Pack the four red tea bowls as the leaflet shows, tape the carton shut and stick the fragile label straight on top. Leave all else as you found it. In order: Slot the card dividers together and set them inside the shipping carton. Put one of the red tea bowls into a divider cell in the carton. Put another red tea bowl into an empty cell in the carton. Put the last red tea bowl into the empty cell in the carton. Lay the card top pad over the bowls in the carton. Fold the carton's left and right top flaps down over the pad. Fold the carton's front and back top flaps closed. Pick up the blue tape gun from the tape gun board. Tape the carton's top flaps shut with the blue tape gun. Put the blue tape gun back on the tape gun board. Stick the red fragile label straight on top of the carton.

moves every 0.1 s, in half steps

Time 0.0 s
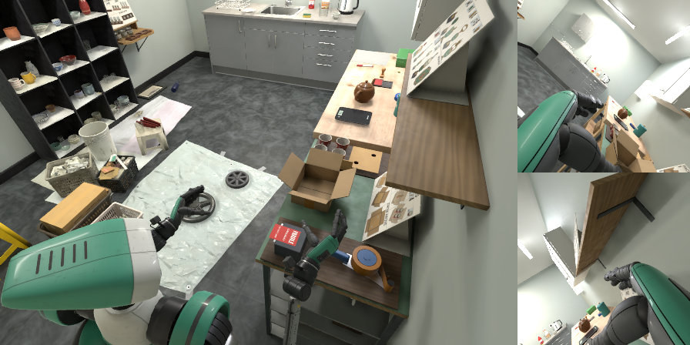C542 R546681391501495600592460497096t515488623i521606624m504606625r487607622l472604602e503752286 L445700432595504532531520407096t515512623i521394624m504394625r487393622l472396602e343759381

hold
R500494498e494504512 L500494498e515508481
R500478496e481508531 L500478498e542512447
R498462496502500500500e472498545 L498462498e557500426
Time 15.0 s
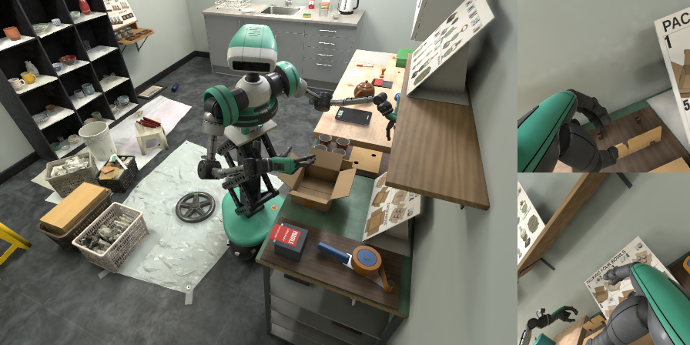C542 R540685480570506571572493431096t515488623i523606624m506606625r490540567l479539560e426730521 L673730556493593465409508540032t515477624i524429625m506429625r490460566l478461560e581712645

L442522450
L429492459497520482500
hold
hold
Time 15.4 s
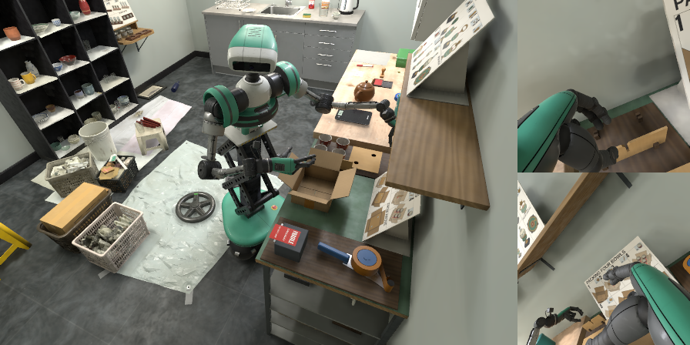C542 R541686480570506571572493431096t515488623i523606624m506606625r490540567l479539560e426730521 L676737554492594466408506539032t515477624i524429625m506429625r490460566l478461560e582712641

hold
hold
L421472467
hold
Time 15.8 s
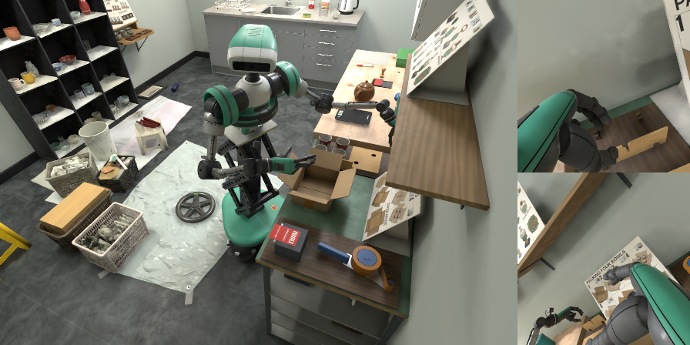C542 R541686480570506571572493431096t515488623i523606624m506606625r490540567l479539560e426730521 L676737554492594466408506538032t515477624i524429625m506429625r490460566l478461560e582712641

L419470467
hold
hold
hold
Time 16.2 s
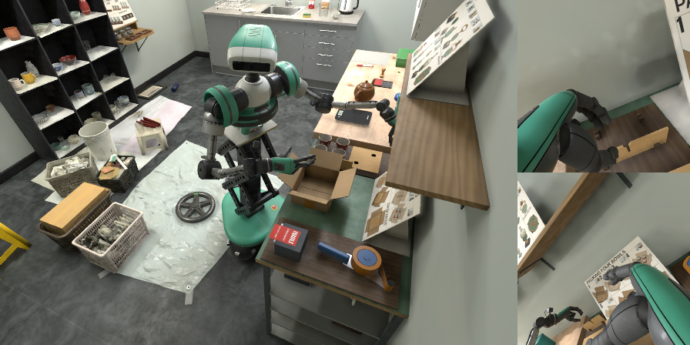C542 R540685480570506571572493431096t515488623i523606624m506606625r490540567l479539560e426730521 L676736554492594466408506538032t515477624i524429625m506429625r490460566l478461560e582712642

L419506465
L419534463t500498500i500502500m500502500
L419538461493524480500t500497500i500501500r500500499
L419524461t501493499i500503500m500504499r500500497l501500497
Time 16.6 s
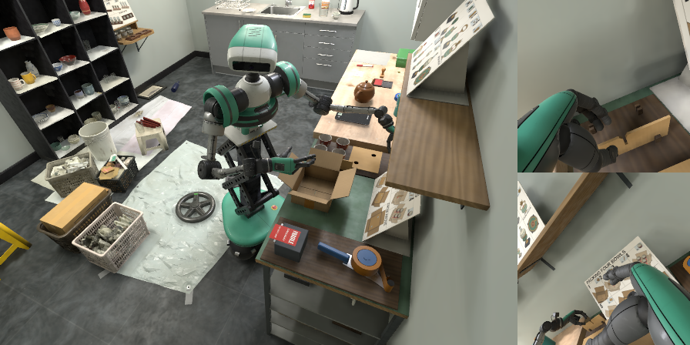C542 R541686480570506571572493431096t515488623i523606624m506606625r490540567l479539560e426730521 L676748554493594466408507539028t515474624i524431625m506431625r490460566l478461560e580715641

L419512461t500497500i500504500m500504500r499500500l501500500
L419502461i500501500m500502500r500500501
L419486459t500495499i500503499m500503499r500500499l500500499
Lt500501500i500501500m500501500r500500501l500500501
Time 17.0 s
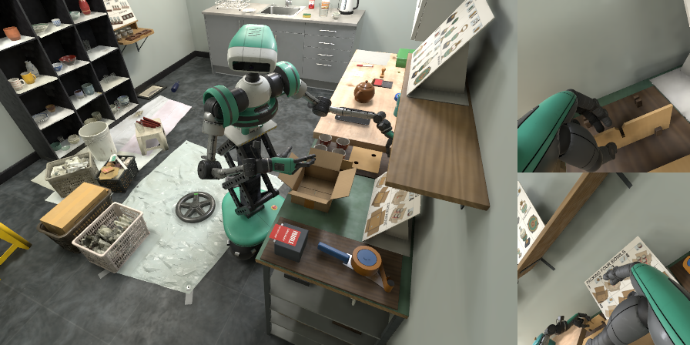C542 R540686480570506571572493431096t515488623i523606624m506606625r490540567l479539560e426730521 L676754554493594466408507539020t515470624i524434625m506435625r490460565l479461559e579717640

Lt500497500i500502500m500502500r500500499l500500499
Lt500501501i500500501r500500501l500500501
Lt500497500i500504500m500504500
Lt500497500i500504500m500504500
Lt500496500i500505500m500504500
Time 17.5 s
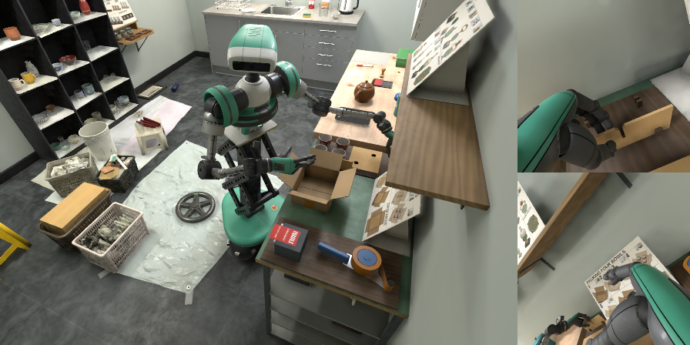C542 R540685480570506571572493431096t515488623i523606624m506606625r490540567l479539560e426730521 L676754554493594466408507538014t515468624i524438625m506440625r490460566l479461560e579717640

Lt500497500i500504500m500504500
Lt500497500i500505500m500504500
Lt500496500i500505500m500505500
Li500505500m500505500
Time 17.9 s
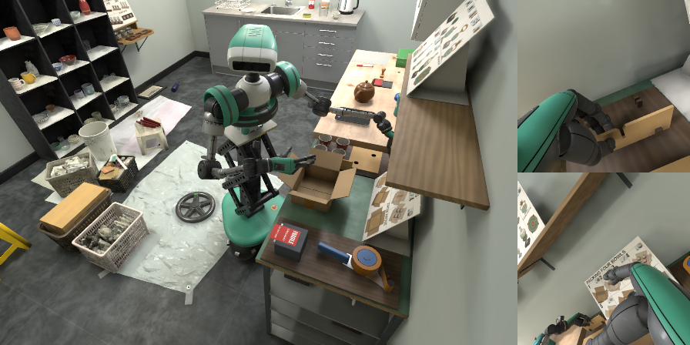C542 R540685480570506571572493431096t515488623i523606624m506606625r490540567l479539560e426730521 L676754554493594466408507538004t516463624i524444626m506445625r490460566l479461560e579717640

Lt499496500i500505500m500505500
Lt499499500m500501500
Lt500496499i499501499m500501499r500500499l500500499
Lt501491497i499503498m500503498r500500497l501500497
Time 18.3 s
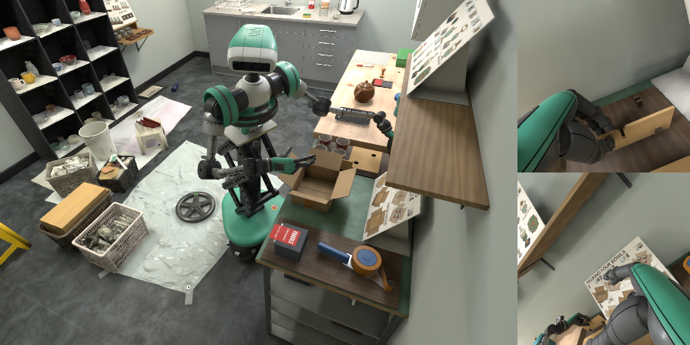C542 R540685480570506571572493431096t515488623i523606624m506606625r490540567l479539560e426730521 L676754554493594466408507538001t515463625i524447625m506446625r490460565l478461559e579717640

hold
Lt501491497i499504499m499505498r500500497l501499497
Lr500500497
Lt501492498r500500497l500500498
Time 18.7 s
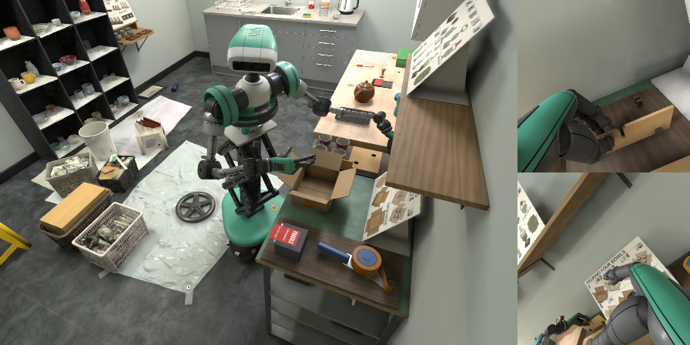C542 R540686480570506571572493431096t515488623i523606624m506606625r490540567l479539560e426730521 L676754554493594466408507538000t515462624i523447626m506447625r490460561l479460555e579717640

Lr500500497l500500498
hold
Lt501492497r500499497l500499498
L417464461
hold
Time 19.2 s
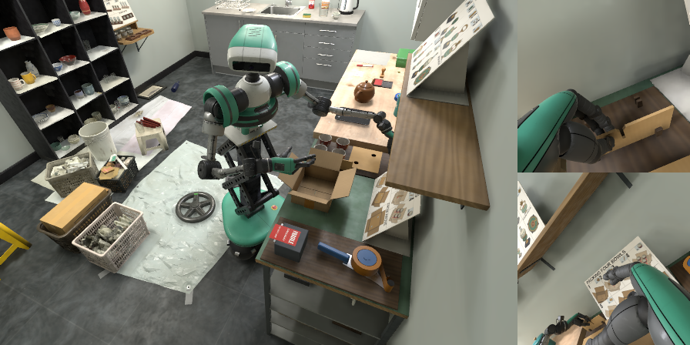C542 R540686480570506571572493431096t515488623i523606624m506606625r490540567l479539560e426730521 L676754554493594466408507538000t515462624i523447626m506447625r490459558l478459553e579717640

Lr500499499l500499498
hold
hold
R513442587t500505501i500492501m500494500 L419442463r499499499
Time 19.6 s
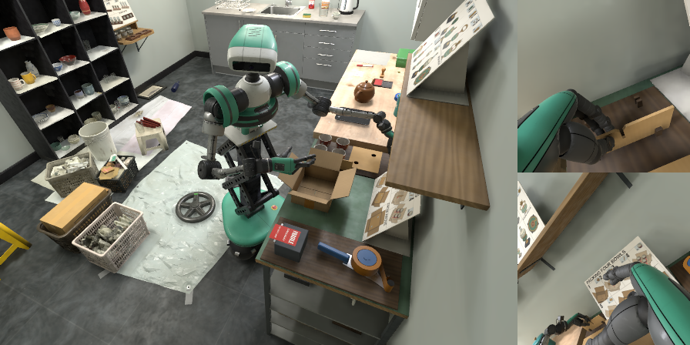C542 R541686480570506571572493431096t515488623i523605624m506606625r490540567l479539560e426730521 L676754554493594466408507539000t515462624i523447626m506447625r490458557l478458551e578717641

R545448590481488485500t500511501i500489501m500489500 L419422463
R561446594t500511501i500486500m500488500 L419414465495522484500
R561440592481488483500t500512500i501488500m500488500 L413418465
R559434592t500512500i501488500m500488500 L399418464488524488500
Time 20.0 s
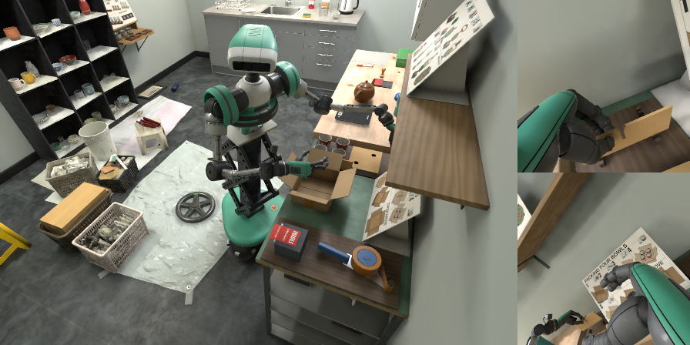C542 R559693482569505573573497432071t515503624i524587625m506590625r490540567l479539560e437730519 L676741554492593465408506538000t515462624i523447626m506447625r490458556l478458551e580715642

R549424592479488481500t500512500i500487500m500488500 L381420462482524491500
R521410591t500512500i500488500m500488500 L365420461478522497500
Rt500511500i500495500m500488500 L355420463476522499500
R471392585t500509500i500496500m500495500 L353418465472522501500
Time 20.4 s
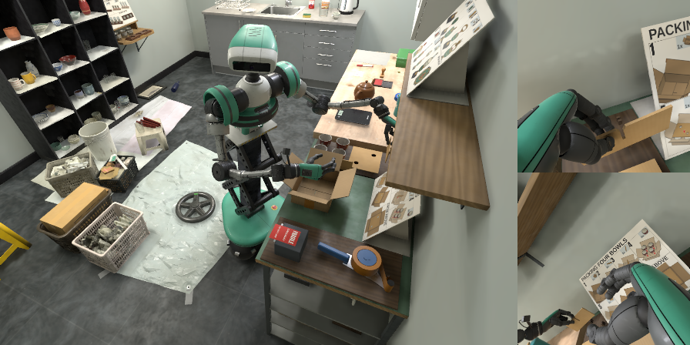C542 R568696483568505573573499432042t515518624i524575625m506575625r490540567l479539560e444729519 L663728550485587453408505539000t515462624i523447626m506447625r490458556l478458551e578717645

Rt500502500i500497500m500496500 L357416465470522501500
Rt500499500i500499500m500499500 L359420463470522501500
Rt500505499i500497499m500495499r500501499l500500499 L359422463470520503500
Rt500502500i500499500m500499500 L357422459468520503500
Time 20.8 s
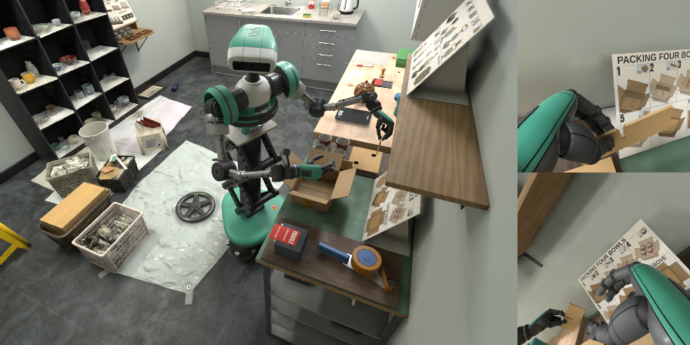C542 R568697482568505573573499431035t515521624i524572625m506571625r490540566l479539559e444729519 L647715544474574438409502541000t515462624i523447626m506447625r490458556l478458551e574721645

Rt500505500i500497500m500498500r500500499 L356420453466522501500
Rt500499500i500501500m500501500r500500501 L356418451462522501500e503508416
Ri500501500m500501500l500500501 L358416451460520501500e501506416
L360412453458518500500
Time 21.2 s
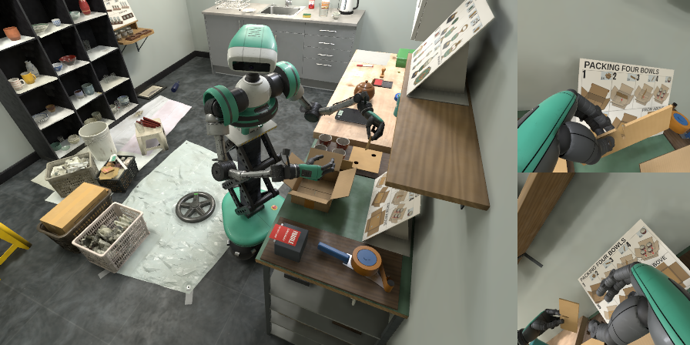C542 R568697482569505573573499431035t515522624i524572625m506572625r490540567l479539560e444729519 L630707533462556426411500546000t515462624i523447626m506447625r490458556l478458551e568727642

L360406455456518498500
Rr500500499 L361400457456518498500
L363394461454516498500
L365390465452514496500
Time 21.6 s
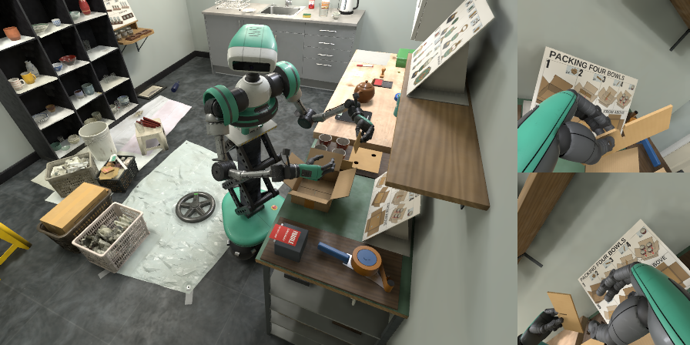C542 R568697482569505573573499431036t515521624i524572625m506572625r490540566l479539560e444729519 L613701521453532418413499550000t515462624i523447626m506447625r490458556l478458551e559734635

L365388469452514496500
L367384473452514496500
L367384475450514498500e503490412
L365384477450514498500e522482433
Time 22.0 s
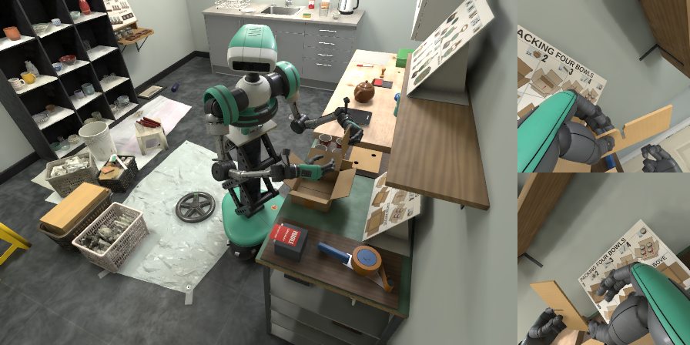C542 R568697482569505573573499431036t515521624i524572625m506572625r490540566l479539560e444729519 L595694509446507416416500554000t515462624i523447626m506447625r490458556l478458551e548739629

L370386485452512498500e530480435
L400396508462510493500e532478431
L427406527e536476431
Le542474433
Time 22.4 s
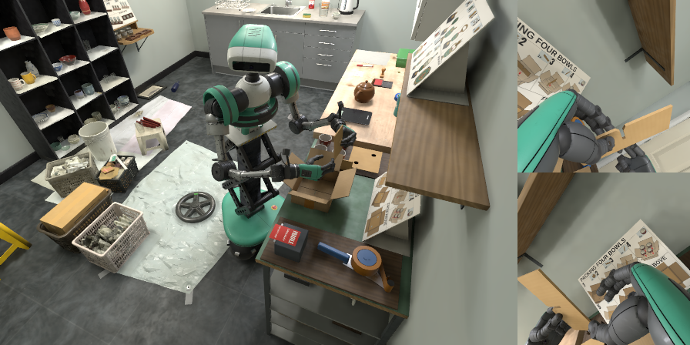C542 R568697482569505573573499431036t515521624i524572625m506572625r490540566l479539560e444729519 L587691504444495417417500556000t515462624i523447626m506447625r490458556l478458551e546740629

L443408538479506483500
hold
hold
hold
R469386589 L443412536
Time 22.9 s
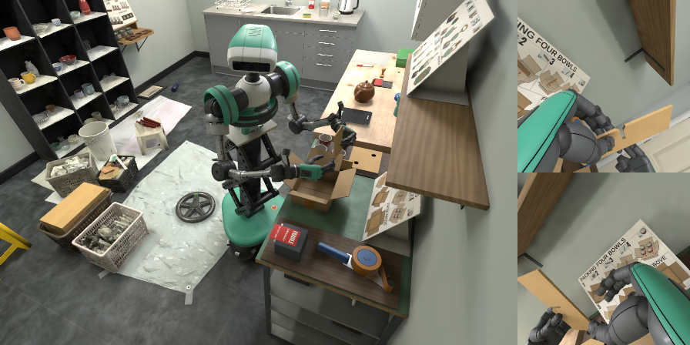C542 R568697482569505573573499431036t515521624i524572625m506572625r490540566l479539560e444729519 L587691504444495417417500556000t515462624i523447626m506447625r490458556l478458551e545740629

hold
hold
R469384589
hold
R475386593475488475500
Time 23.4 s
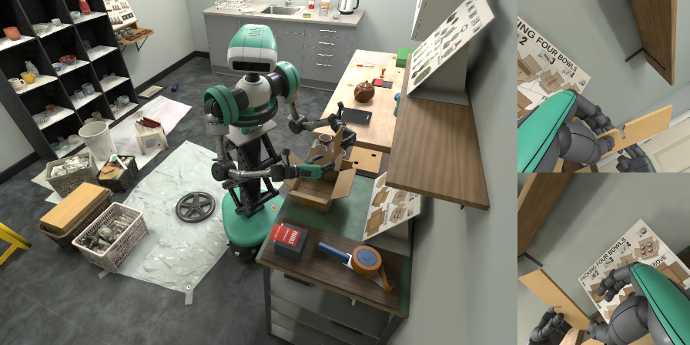C542 R568697483569505573573499431036t515521624i524572625m506572625r490540566l479539560e444729519 L587692504444495417417500556000t515462624i523447626m506447625r490458556l478458551e545740629

R492388612479488475500
R507390628483488477500t500503500i500498500m500498500
R509388630485490477500t500504500i500499500l500500499
R504386624485490475500t500499500m501500500e587466485 Lt500492498r500499500
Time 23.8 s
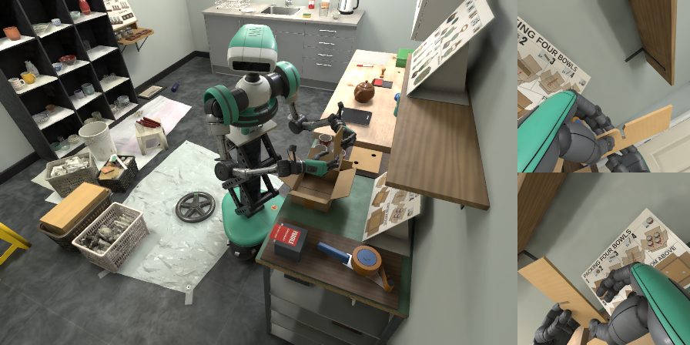C542 R576698492569503573573503431032t515524624i524571625m506570625r490540566l479539559e447730521 L587692504444495417417500556000t515462624i523447626m506447625r490458556l478458551e545740629

R494386616485488475500t500503500i500496500m500495500e581462479
R486386608t500503500e577460475
R477386595485488475500i500496500
Rt500499500i500501500m500499500
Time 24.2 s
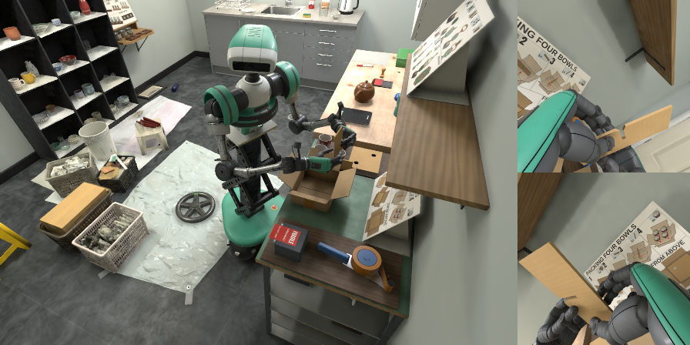C542 R580698496569502573572503431025t515526624i524567625m506566625r490540566l478539559e448729520 L587692504444495417417500556000t515462624i523447626m506447625r490457556l478458551e545740629

Rt500504500i500498500m500498500r500500499
R463382585t500502500i500497500m500497500r500500501
Rt500504500i500496500m500495500r500500501l500500501
Rt500504500i500496500m500495500
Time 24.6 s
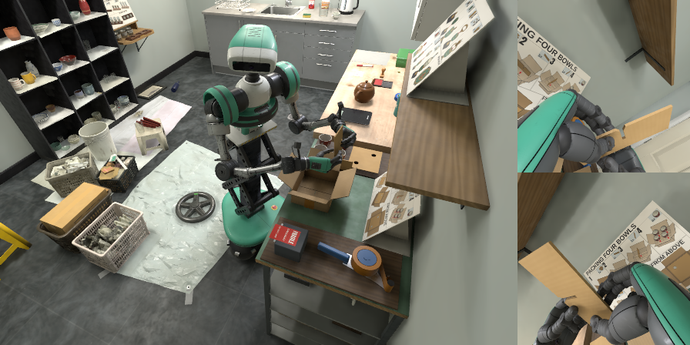C542 R580698496569502572572503431019t515529624i524564625m506562625r490540566l478539560e448729520 L587692504444495417417500556000t515462624i523447626m506447625r490457556l478458551e545740629

Ri500496500m500495500
Rt500503500i500496500m500495500
Rt499503500i500495500m500495500
Rt499504500i500495500m500495500
